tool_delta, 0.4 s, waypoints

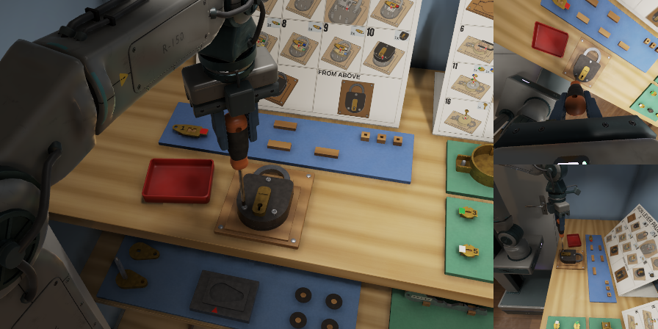R -42 514 506, 1 100 0, 94 -1 34, 31. Camera 1584, -4 75 66, 100 6 0

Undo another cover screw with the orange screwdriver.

R501499509500500516469
